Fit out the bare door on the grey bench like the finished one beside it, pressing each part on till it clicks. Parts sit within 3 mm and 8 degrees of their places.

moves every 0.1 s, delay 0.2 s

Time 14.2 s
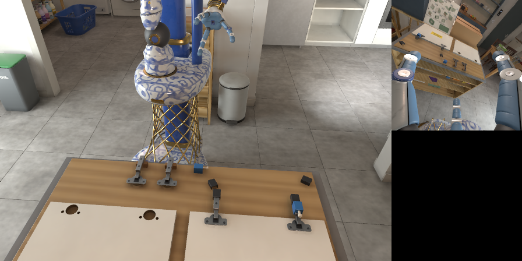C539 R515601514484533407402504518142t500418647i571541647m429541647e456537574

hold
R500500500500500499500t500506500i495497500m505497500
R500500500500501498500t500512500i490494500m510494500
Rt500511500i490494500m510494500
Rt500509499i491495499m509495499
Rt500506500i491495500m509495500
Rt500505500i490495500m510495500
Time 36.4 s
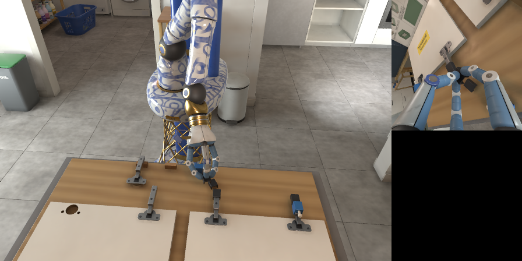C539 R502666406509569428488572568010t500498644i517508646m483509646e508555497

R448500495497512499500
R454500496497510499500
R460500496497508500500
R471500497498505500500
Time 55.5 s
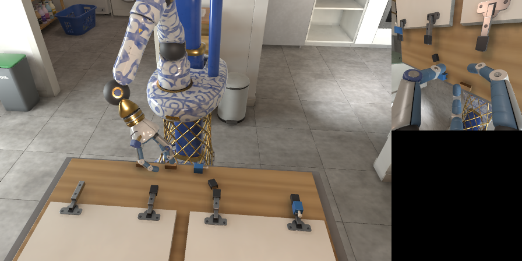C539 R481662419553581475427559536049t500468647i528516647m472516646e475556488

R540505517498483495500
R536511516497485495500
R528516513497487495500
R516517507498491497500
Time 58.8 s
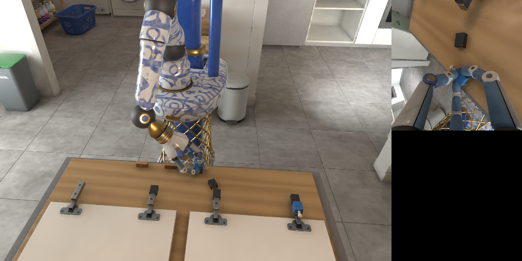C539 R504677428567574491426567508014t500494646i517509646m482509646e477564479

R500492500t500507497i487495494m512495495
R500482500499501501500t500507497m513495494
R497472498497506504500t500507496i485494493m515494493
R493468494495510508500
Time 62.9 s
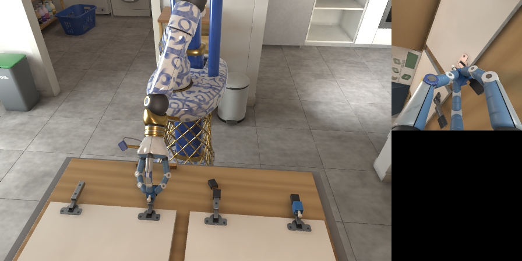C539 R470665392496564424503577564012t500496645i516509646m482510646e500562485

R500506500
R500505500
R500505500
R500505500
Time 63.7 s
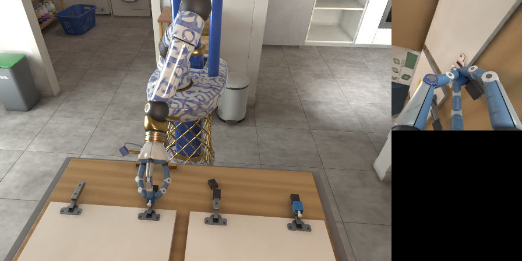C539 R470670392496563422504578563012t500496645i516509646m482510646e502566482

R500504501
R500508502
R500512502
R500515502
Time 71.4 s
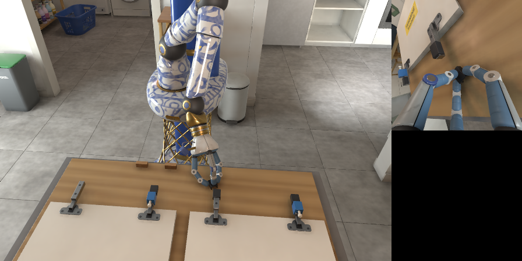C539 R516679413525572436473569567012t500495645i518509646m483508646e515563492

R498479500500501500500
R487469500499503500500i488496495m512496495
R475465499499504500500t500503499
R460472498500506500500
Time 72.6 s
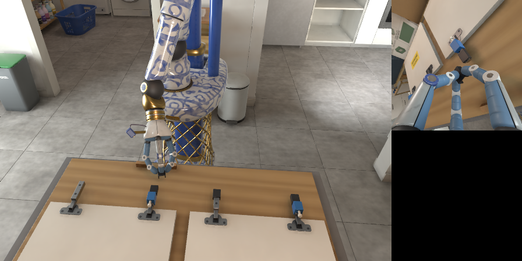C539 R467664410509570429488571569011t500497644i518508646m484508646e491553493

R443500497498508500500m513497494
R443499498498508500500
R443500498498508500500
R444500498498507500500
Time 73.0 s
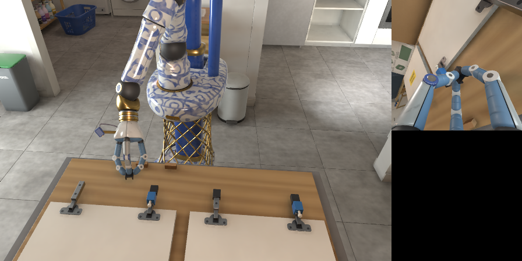C539 R446664409502569427496573568011t500497644i518508646m484508646e483556487

R445500497498507500500
R450501498499506501500t500502499i486497494m514497494
R456502498499504501500
R469504499499503500500
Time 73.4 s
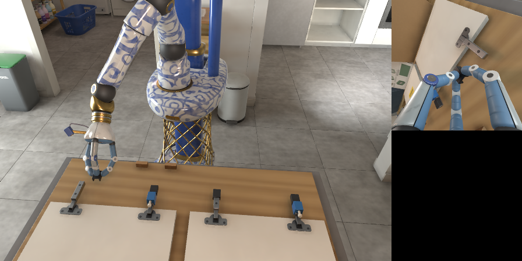C539 R422664408495567426502574567011t500497644i518508646m484508646e473561482

R482506499499502500500
R493505500m514498494
hold
hold
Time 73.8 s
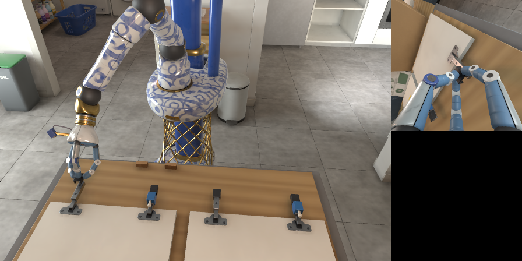C539 R413666407494566425504575566011t500496644i518509646m484508646e468565479

R500499500
Ri486498494
hold
R500500500t500501499
hold
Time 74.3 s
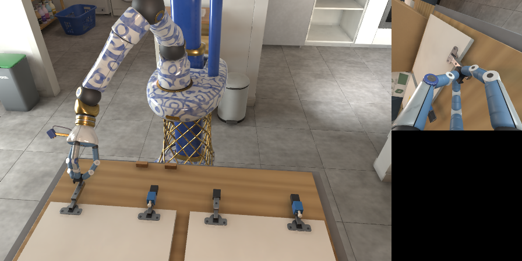C539 R413666407493566425504575566011t500496644i518509646m484508646e468565479

hold
R500501499498500500500t500501500i486497494
R500503499497500500500
R500505499496500500500
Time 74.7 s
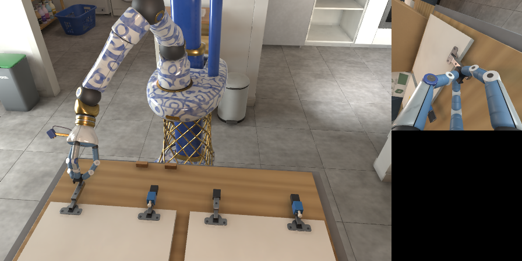C539 R413666407493565425504576565012t500496644i518509646m484508646e468565479

R500505499496500500500
R500506499497500500500
R500506499498500500500
R500506500
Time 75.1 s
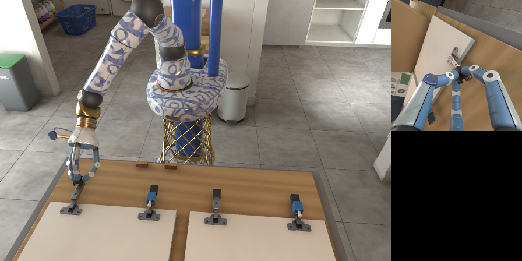C539 R413668406493562422504579562012t500496644i518509646m484508646e467568477

R501505500499500500500
R500505500
R500506500
R500506500
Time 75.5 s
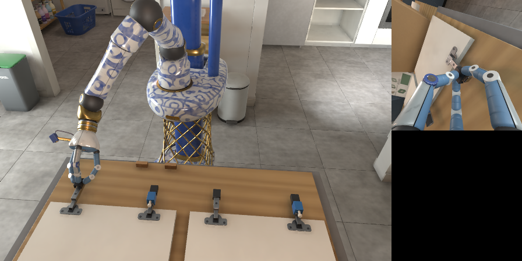C539 R413671406494560421504580560012t500496644i518509646m484508646e466570475

R500504500
hold
hold
R500504501m515499494
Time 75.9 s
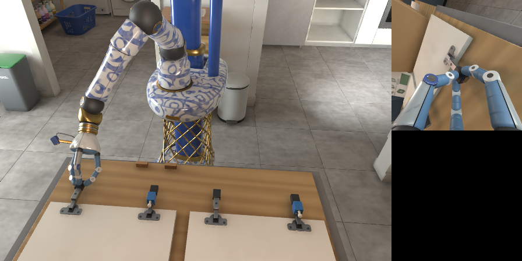C539 R413673406494560421504580560012t500496644i518509646m484508646e466571474

R500506501t500501500
R500509502t500501500i485498494
R500511502
R500513502
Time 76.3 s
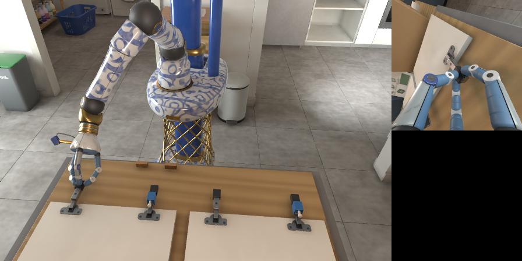C539 R413673406494560420504580560012t500494645i518507645m484507646e466572474

R500513501t500508496i489498496m511497495
hold
hold
R500508499
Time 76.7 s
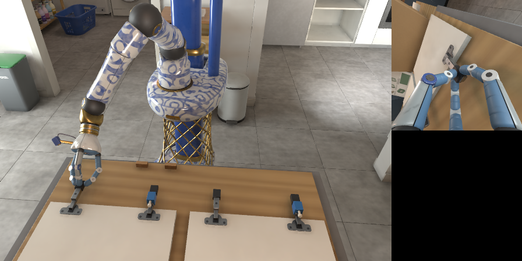C539 R413674407493559419504581559013t500491646i518504645m484503645e465573473

R500504498
R500502498
R499500498
R499500499t500507496i488498495
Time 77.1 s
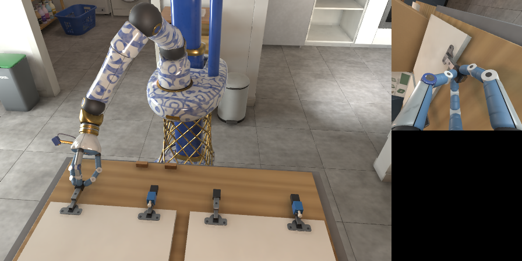C539 R413673407494560420504580560012t500494645i518505645m484505645e466572474

R500500499t500506497m512497495
R500500499m512496494
Ri488496494
hold
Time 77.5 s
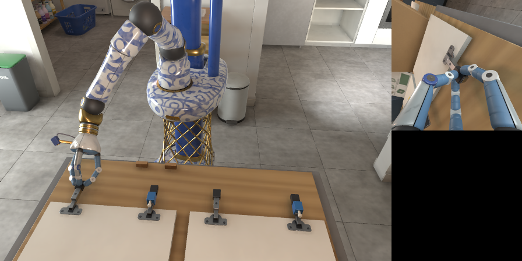C539 R413673406494560421504580560012t500495645i518507646m483506646e466572474

Rt500504498
Ri491497496m510497496
Rt500501500i497499499m503499499
Rt500499500i501500500m499500500
Rt500499500i501501500m499501500
Rt500498500i501501500m499501500
Rt500497500i502501500m498501500
Rt500491500i505504500m495503500
Rt500479501i508507500m492507500
Rt500483502i506506501m494506501
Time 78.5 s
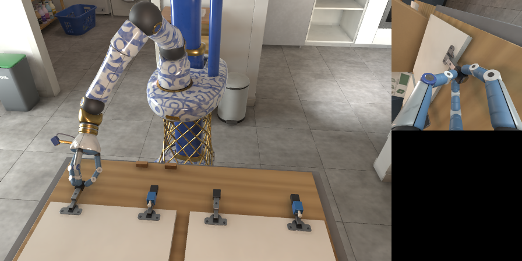C539 R413673406494561421504580560023t500488645i522509646m479508646e466572474

Rt500490501i502504501m498504501
Ri499501501m501501501
Ri497500500m502500500
Ri497499500
hold
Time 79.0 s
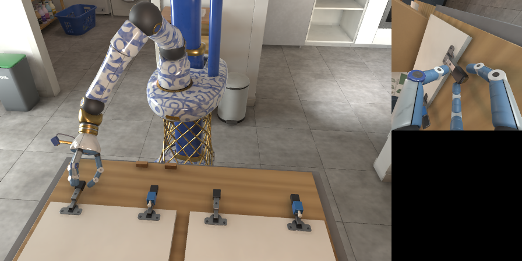C539 R413673406494561421504580560038t500474646i524514647m476513647e466572474

hold
R500491501t500493500i505503500m495503500
R501480502t500488500i510506500m490506500
R503467506t500484500i514508500m486508500
R506458511
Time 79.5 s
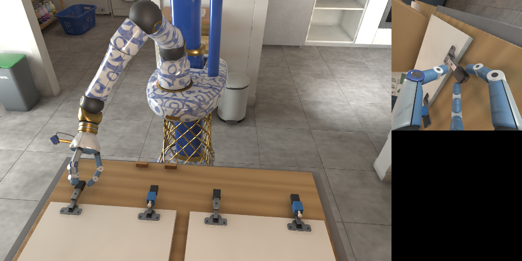C539 R413668407493561421504580560053t500465646i530517647m470517647e466569476

R510454519
R512456525
R513463526m499501500
R512470523
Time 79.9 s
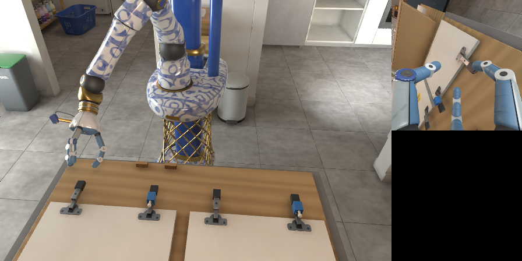C539 R417649415493560420504580560071t500456646i538522647m462521647e471554491

R509478516
R506485511
R503493505
hold
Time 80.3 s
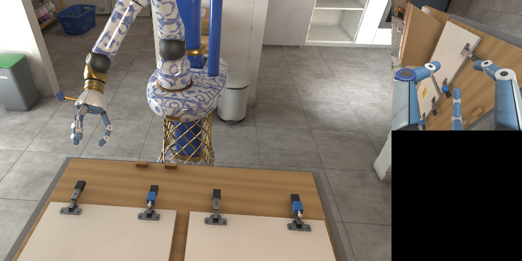C539 R420641422493560421504580560071t500456646i538522647m462522647e473545504

R500500500
hold
hold
hold
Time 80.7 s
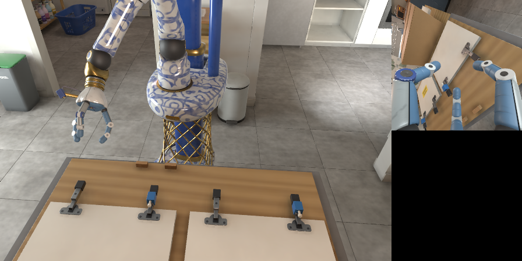C539 R421640422493560421504580560071t500456646i538522647m462522647e473545505

hold
hold
hold
hold
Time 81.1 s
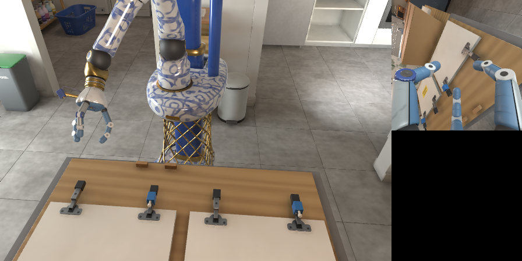C539 R421640422493560421504580560071t500456646i538522647m462522647e473545505

hold
hold
hold
hold
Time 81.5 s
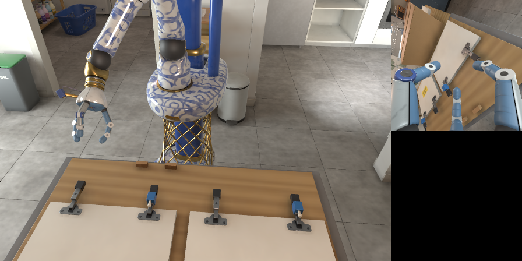C539 R421640422493560421504580560071t500456646i538522647m462522647e473545505

done
